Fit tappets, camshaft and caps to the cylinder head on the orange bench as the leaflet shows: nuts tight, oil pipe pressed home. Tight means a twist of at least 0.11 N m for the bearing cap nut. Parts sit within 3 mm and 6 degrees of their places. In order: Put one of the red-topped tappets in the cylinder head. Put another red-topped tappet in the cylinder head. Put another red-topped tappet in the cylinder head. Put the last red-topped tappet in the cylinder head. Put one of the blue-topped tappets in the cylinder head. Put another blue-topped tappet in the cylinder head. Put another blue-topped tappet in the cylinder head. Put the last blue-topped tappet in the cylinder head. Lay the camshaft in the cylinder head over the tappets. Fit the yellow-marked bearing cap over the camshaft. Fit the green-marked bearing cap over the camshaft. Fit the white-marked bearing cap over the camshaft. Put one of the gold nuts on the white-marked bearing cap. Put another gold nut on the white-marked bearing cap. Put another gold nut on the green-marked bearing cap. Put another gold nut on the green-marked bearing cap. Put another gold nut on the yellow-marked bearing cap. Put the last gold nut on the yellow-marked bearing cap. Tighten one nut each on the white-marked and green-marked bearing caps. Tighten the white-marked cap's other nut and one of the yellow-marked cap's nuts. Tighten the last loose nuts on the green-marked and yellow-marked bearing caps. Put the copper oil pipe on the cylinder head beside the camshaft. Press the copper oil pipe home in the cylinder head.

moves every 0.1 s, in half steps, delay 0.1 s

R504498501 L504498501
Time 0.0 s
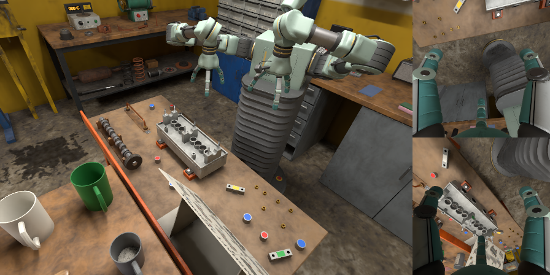C541 R506624489500600500585500447142t500418647i571541647m429541647e467586543 L564603436500600500415500553142t500582647i571459647m429459647e632560425

R504492501 L504494501
R504482501e500484497 L503482503e497486500
R501464501e500468497 L501464501e496468499
R501446501e500450497 L501446501e496450499
R501432501e500438497 L504432501e496438502
R503428503e503434497 L504430501e497438503
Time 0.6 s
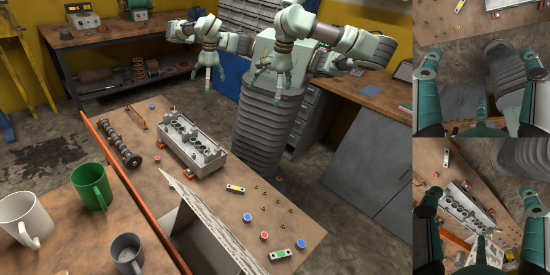C541 R506617489500600500585500447142t500418647i571541647m429541647e467578543 L564597436500600500415500553142t500582647i571459647m429459647e632552425

R504434501e503440497 L504434501e497442503
R504442501e501446496 L503444503e496448502
R503450500e501452496 L503450503e496452499
R503450500e500452497 L501450501e497452497
R501446501e500450497 L503446500e497450497
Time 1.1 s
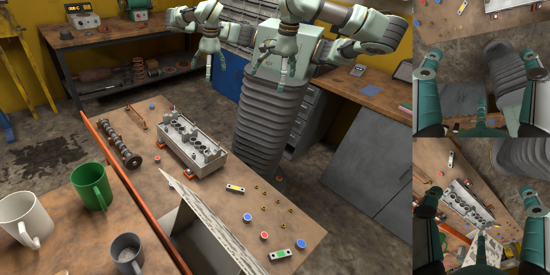C541 R506605489500600500585500447142t500418647i571541647m429541647e467566543 L564584436500600500415500553142t500582647i571459647m429459647e632541425

R503446503e500448497 L503446500e497450497
R503454503e499454499 L504454501e498454496
R504470501e500468497 L504472501e497470494
hold
hold
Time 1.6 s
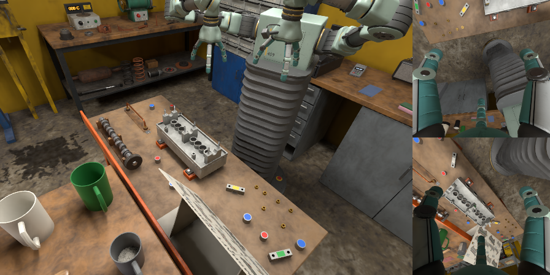C541 R506596489500600500585500447142t500418647i571541647m429541647e467557543 L564575436500600500415500553142t500582647i571459647m429459647e632532424

hold
L503496503
hold
hold
B501500499
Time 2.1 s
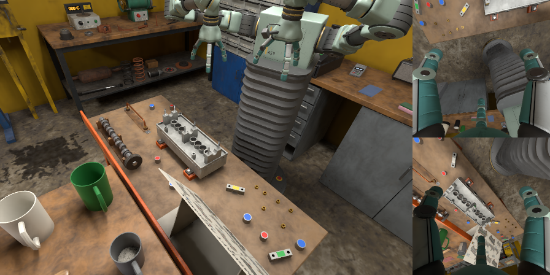C541 R506596489500600500585500447142t500418647i571541647m429541647e467558543 L564576436500600500415500553142t500582647i571459647m429459647e632532424

B506500494
B514499485
B524499475
B533498466
B541497459
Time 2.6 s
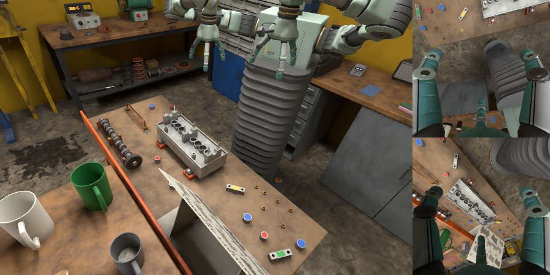C541 R501595489500600500582500443142t500418647i571541647m429541647e463558544 L556575434499600500418500557142t500582647i571459647m429459647e619532416

B546496453
B549496450
B549496449
B548496450
B544497454
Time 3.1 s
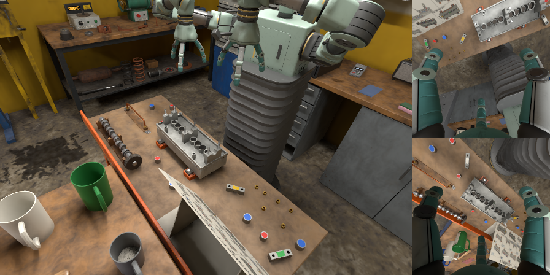C541 R477596488500600500571500430142t500418647i571541647m429541647e450558551 L522576424500600500429500570142t500582647i571459647m429459647e583532397

R506496506 B538498461
B530498469
B521498478
B511499488
hold
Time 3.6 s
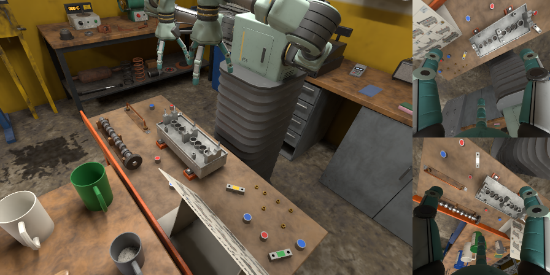C541 R462596491501600500563500422142t500418647i571541647m429541647e443558555 L499576422500600500437500578142t500582647i571459647m429459647e560532389

hold
hold
hold
hold
hold
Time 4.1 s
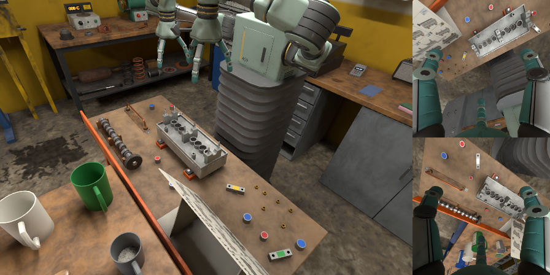C541 R463595491500600500563500422142t500418647i571541647m429541647e443558555 L501575423499600500438500578142t500582647i571459647m429459647e560532389

hold
hold
hold
hold
hold
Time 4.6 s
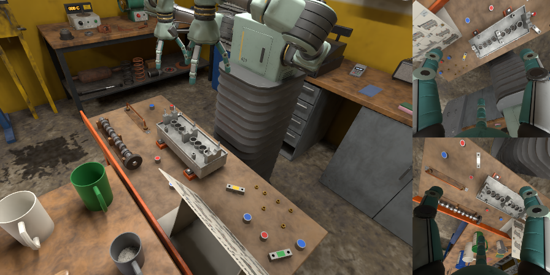C541 R462596491500600500563500422142t500418647i571541647m429541647e443558555 L500575423500600500438500578142t500582647i571459647m429459647e560532389

hold
E503501
E520504
E544508
E563511
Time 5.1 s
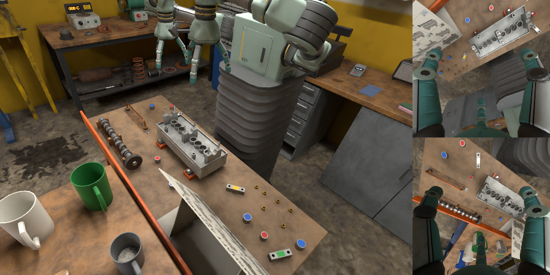C541 R462596491500600500563500422142t500418647i571541647m429541647e443558555 L499575422500600500438500578142t500582647i571459647m429459647e560532389

E562511
hold
hold
hold
hold
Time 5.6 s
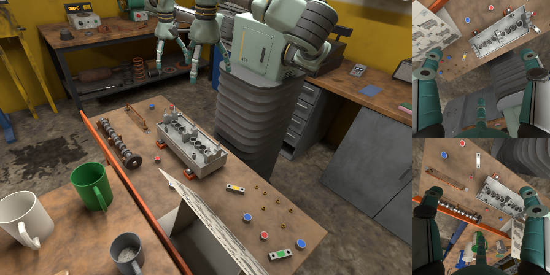C541 R462596491500600500563500422142t500418647i571541647m429541647e443558555 L500575423500600500438500578142t500582647i571459647m429459647e560532389

hold
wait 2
Lt500492500i493504500m490494494
Lt500482504i481511504m479488485
Lt500474505i474515505m475486481
Lt500473503i474515502
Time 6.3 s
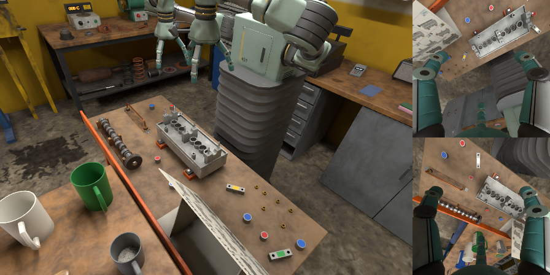C541 R462596491500600500563500422142t500418647i571541647m429541647e443558555 L500575423500600500438500578138t500565650i555468650m412449635e560532389

Lt500480500i480511499
Lt500486498i486508497
Lt500489497i491505497
Lt500489496
Lt500493497
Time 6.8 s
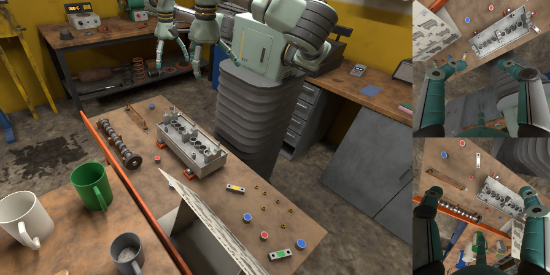C541 R462596491500600500563500422142t500418647i571541647m429541647e443558555 L500575423500600500438500578109t500538648i532481648m403444627e560532389

Lt500498499i499501499
hold
hold
hold
L504498501
L507496501
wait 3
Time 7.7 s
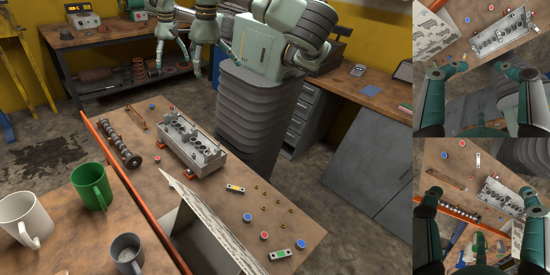C541 R462596491500600500563500422142t500418647i571541647m429541647e443558555 L500575423500600500438500578106t500536647i531482647m403444627e560532389

hold
Rt500507500i492495501m488507493
Rt500523505i477487505m477513483
Rt500526505i475486505m475514481
Rt500525503i477487502
Rt500517500i483490499
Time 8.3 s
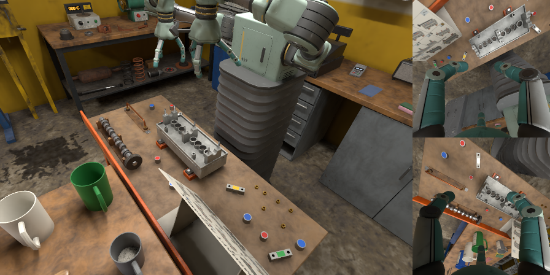C541 R462596491500600500563500422130t500445652i546527652m405555629e443558555 L500575423500600500438500578106t500536647i531482647m403444627e560532389

Rt500513498i488493497
Rt500511497i490494496
Rt500510496
Rt500507497
Rt500503498
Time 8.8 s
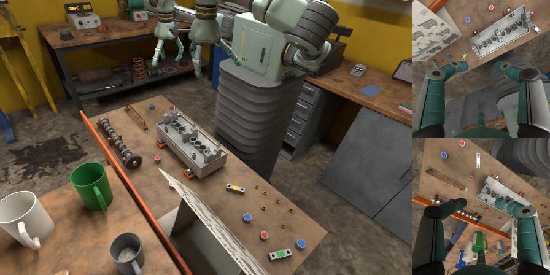C541 R462596491500600500563500422108t500464647i531518647m402556627e443558555 L500575423500600500438500578106t500536647i531482647m403444627e560532389

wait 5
R504496501
R507494501
hold
hold
hold
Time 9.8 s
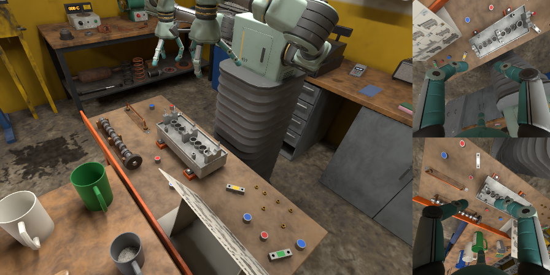C541 R463595491500600500563500422107t500464646i531518647m402556627e443557555 L500575423500600500438500578106t500536647i531482647m403444627e560532389

R500518503500480500500t500501500 L516510487500504500500t500499499
R497544507500458500500 L528524469500508500500
R490578512500428500500 L548544441500514500500
R486602514500404500500 L563560422500518500500
R483622517499386502500 L574572408500522500500
R482634519499376502500 L580578400500524500500
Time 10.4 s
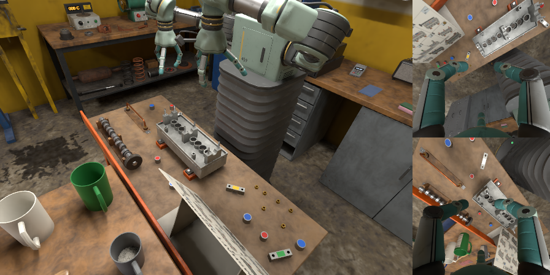C541 R460609493501600500589500455106t500465646i531518647m402556627e443565560 L507583413500600500444500583106t500535646i531482647m403444627e571538380

R481638521499370502500 L581582396500526500500
R480638522500368500500 L581582396500526500500
R480638522500368500500 L581582396500526500500
R480640522500370500500 L581582396500526500500
R481642521499372502500 L583582397500526500500
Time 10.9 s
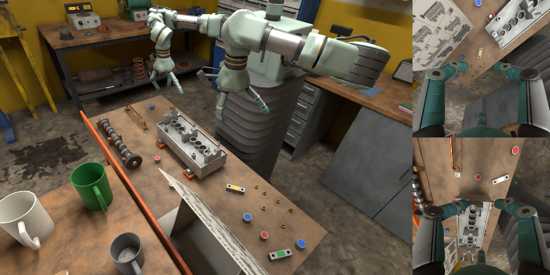C541 R456638497501600500589499546106t500465646i531518647m402556627e444577567 L524601391500600500461500592106t500535646i531482647m403444627e594550371

R481644521497382500500 L580582397500526500500
R486640517497410500500 L580582397500526500500
R491628511499442502500 L580582397498526499500
R498604506499470502500 L580584397498526499500
R500576503e501534480 L579586399498524499500
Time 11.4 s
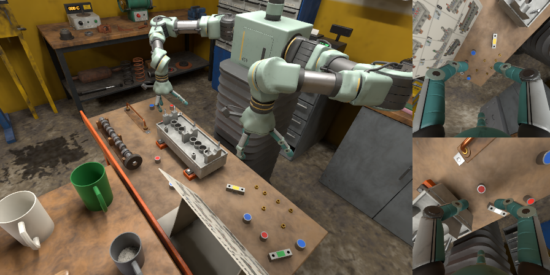C541 R452668500501600500539500592106t500465646i531518647m402556627e445588567 L540619369500600501479499598106t500535646i531482647m403444627e613561369

R502542501 L575594404499524502500
R502518501 L571602411499522502500
L563614422499520502500
L555622431498518499500
L544632445498514499500
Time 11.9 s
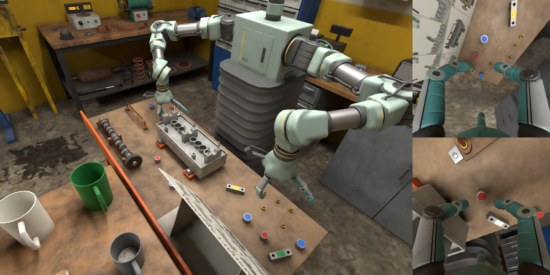C541 R452676500500600500536500593106t500465646i531518647m402556627e445590566 L555641349500600501495499600106t500535646i531482647m403444627e622571370

L534638458498510499500
L523634475499508502500
L514622486
L509596495
L506570499
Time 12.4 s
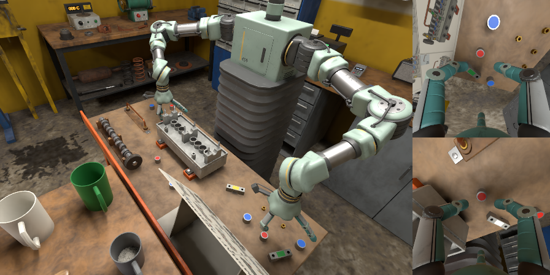C541 R452676500500600500536500593106t500465646i531518647m402556627e445590566 L561669341500600501502499600106t500535646i531482647m403444627e619582370

L502538501
hold
hold
hold
hold
hold
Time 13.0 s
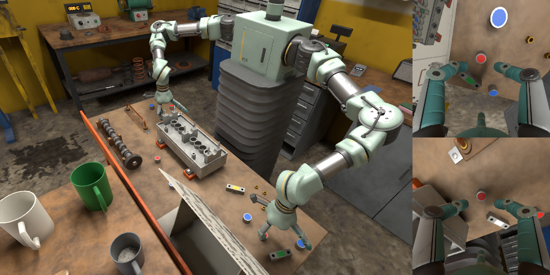C541 R452676500500600500536500593106t500465646i531518647m402556627e445590566 L561676341500600500502500600106t500535646i531482647m403444627e617584370

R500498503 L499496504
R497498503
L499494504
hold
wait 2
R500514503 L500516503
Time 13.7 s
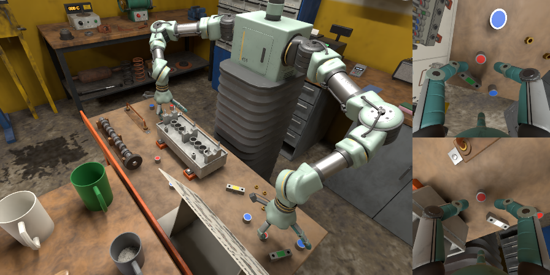C541 R452676500500600500536500593106t500465646i531518647m402556627e445590566 L561676341500600500502500600106t500535646i531482647m403444627e617584369

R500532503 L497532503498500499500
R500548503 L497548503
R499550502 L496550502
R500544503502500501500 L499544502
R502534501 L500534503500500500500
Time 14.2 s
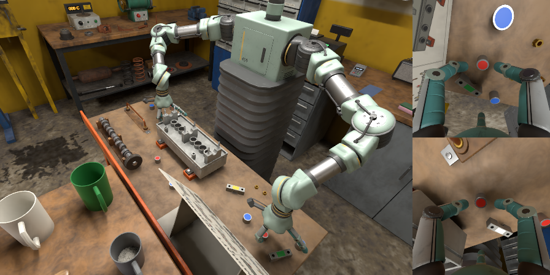C541 R451685501500600500536500593106t500465646i531518647m402556627e446595564 L560685341500600500502500600106t500535646i531482647m403444627e614589369

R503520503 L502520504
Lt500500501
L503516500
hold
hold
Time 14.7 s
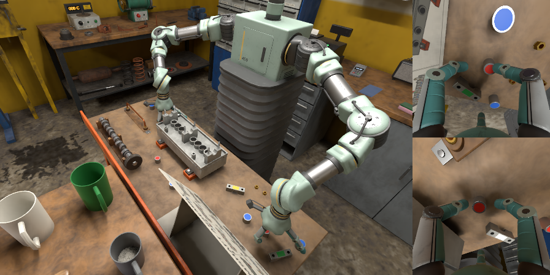C541 R452688501500600500536500593106t500465646i531518647m402556627e446597563 L560685342500600501502499600104t500532644i531482647m403444627e613590370

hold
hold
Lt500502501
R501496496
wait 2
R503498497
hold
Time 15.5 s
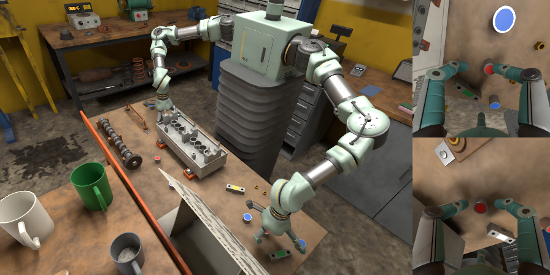C541 R452687501500600500536500593106t500465646i531518647m402556627e446597563 L560686342500600502502498600104t500532643i531482647m403444627e612590369

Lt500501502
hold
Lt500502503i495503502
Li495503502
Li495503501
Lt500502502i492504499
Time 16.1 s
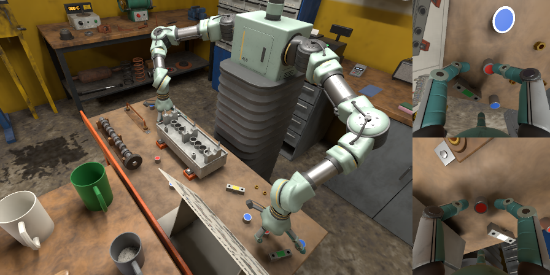C541 R452687500500600500536500593106t500465646i531518647m402556627e446597563 L560685342500600502502498600100t500531644i527485648m403444627e613590369

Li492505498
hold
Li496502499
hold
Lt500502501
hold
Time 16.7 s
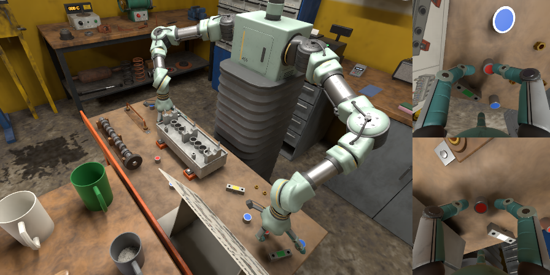C541 R452687500500600500536500593106t500465646i531518647m402556627e446597563 L560686342500600501502499600094t500531643i518489646m403444627e613590369

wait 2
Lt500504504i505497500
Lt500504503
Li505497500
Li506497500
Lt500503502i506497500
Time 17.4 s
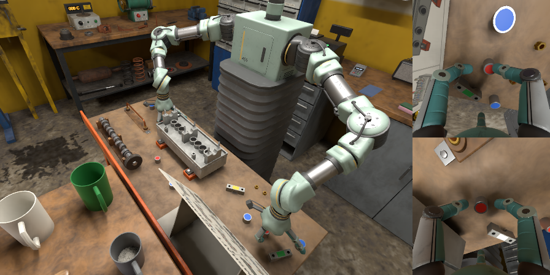C541 R452687500500600500536500593106t500465646i531518647m402556627e446597563 L560685342500600501502499600098t500532644i524486647m403444627e613590369

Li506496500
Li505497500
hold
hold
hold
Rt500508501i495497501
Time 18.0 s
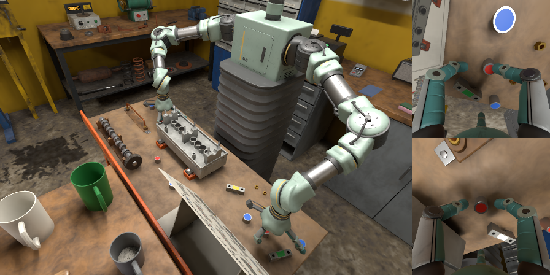C541 R452687500500600500536500593106t500465646i531518647m402556627e446597563 L560685342500600501502499600103t500531643i531482647m403444627e613590369

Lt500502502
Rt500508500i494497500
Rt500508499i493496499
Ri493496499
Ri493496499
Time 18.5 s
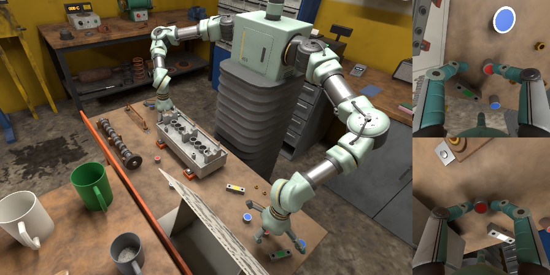C541 R452687500500600500536500593092t500477647i523513647m402556627e446597563 L560685342500600501502499600103t500531643i531482647m403444627e613590369

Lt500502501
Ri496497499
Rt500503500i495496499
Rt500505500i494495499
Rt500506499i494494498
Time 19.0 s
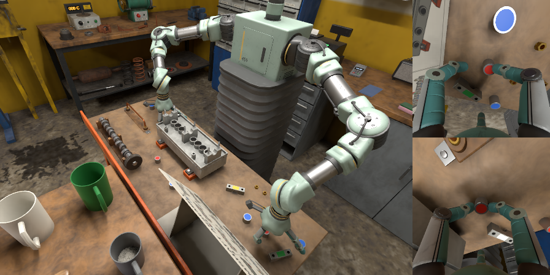C541 R452687500500600500536500593088t500479647i518512648m402556627e446597563 L560686342500600501502499600103t500531643i531482647m403444627e612590369

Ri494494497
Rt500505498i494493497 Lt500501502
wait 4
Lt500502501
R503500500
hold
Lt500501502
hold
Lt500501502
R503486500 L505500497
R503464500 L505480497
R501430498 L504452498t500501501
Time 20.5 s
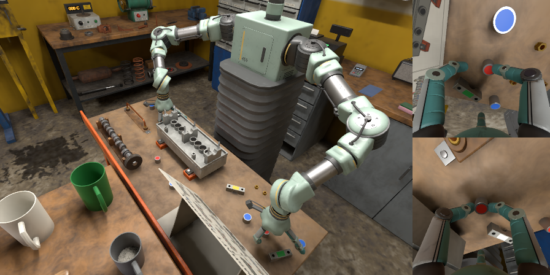C541 R452687501500600501536500593087t500479647i518511648m402556627e446596563 L560686341500600501502499600103t500531643i531482647m403444627e613589369

R500394500 L504422501
R504368498498490499500 L503424503
R511352493498472499500 L503460505
R516354480498442499500 L502494504
R524368463500410500500 L500508503
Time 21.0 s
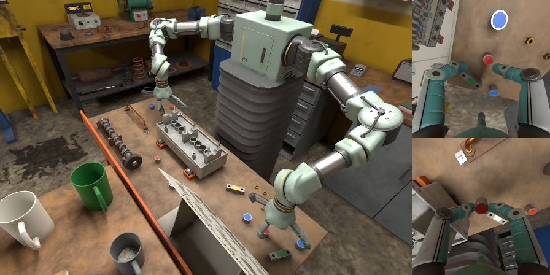C541 R453663499500600500528500596087t500479647i518512648m402556627e444582566 L560675341500600500502500600104t500531643i531482647m403444627e617584369

R530392450500388500500e486422447 Le488506498
R534414445500376500500
R535432446497372500500
R534446448497370500500
R536458449497370500500
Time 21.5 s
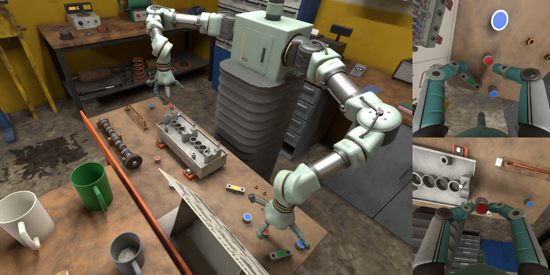C541 R459643488500600499448501586087t500479647i518511648m402556627e442568555 L560676341500600500502500600104t500531643i531482647m403444627e616585369

R534472448497370500500
R533500449496378502500
R529536454496390502500
R522560466497418500500
R514566483497450500500
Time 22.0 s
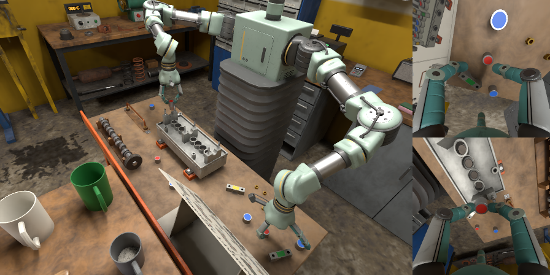C541 R465642477501600498401501514087t500479647i518511648m402556627e442565542 L560676341500600500502500600104t500531643i531482647m403444627e617585369

R505552497
R502532501
hold
R500504503500500500500
hold
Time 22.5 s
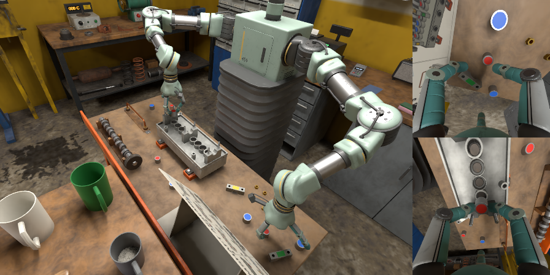C541 R466651476501600497400501499087t500479647i518511648m402556627e441570540 L560676341500600500502500600104t500531643i531482647m403444627e617584369

hold
hold
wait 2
R502496504
R499496507
R499496507
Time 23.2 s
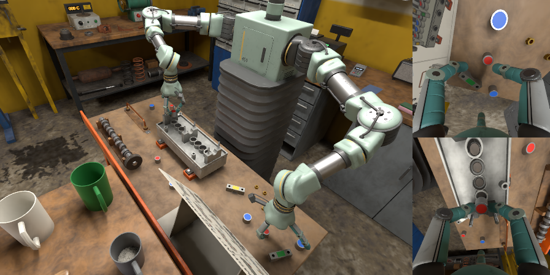C541 R466651476501600497400501499087t500479647i518511648m402556627e441570540 L560676341500600500502500600104t500531643i531482647m403444627e617585369

hold
hold
hold
R500510503503500503500 L505494509500512500500
R500520503505500504500 L509492515500522500500
R502528504 L512494520500528500500
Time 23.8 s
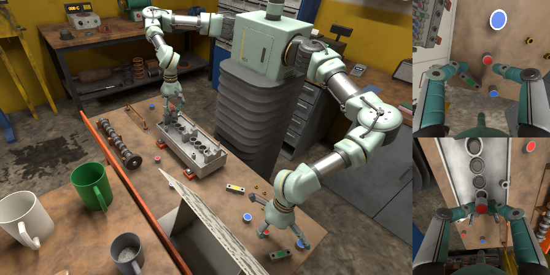C541 R466653476500600499400500499087t500479647i518511648m402556627e441570539 L561676342500600500508500600104t500531643i531482647m403444627e617584370

R502526504 L512500517500526500500
R500522503 L507500513500518500500
R500522503500500500500 L504500508
R500522503
R500522503500498500500
